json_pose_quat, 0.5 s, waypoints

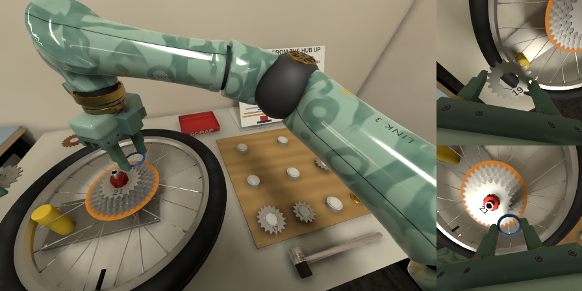R 481 100 188, -1 0 -100, 87 -50 -1, 43. L 476 345 194, 0 1 -100, -77 -64 0, 79. Base. Head -14 43. Camera 204 -20 443, 71 -18 -68, -25 -97 0
{"right": {"position": [0.481, 0.100, 0.188], "rotation": [0.004, -0.866, -0.501, 0.004], "gripper": 0.043}, "left": {"position": [0.476, 0.345, 0.194], "rotation": [0.002, -0.906, 0.423, 0.001], "gripper": 0.079}, "base": [0.000, 0.000, 0.000], "head": [-0.248, 0.751]}

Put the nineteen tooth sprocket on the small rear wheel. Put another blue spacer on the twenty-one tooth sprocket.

{"right": {"position": [0.473, 0.147, 0.158], "rotation": [0.004, -0.866, -0.500, -0.008], "gripper": 0.033}, "left": {"position": [0.477, 0.345, 0.195], "rotation": [0.007, -0.904, 0.428, -0.002], "gripper": 0.070}, "base": [0.000, 0.001, 0.000]}
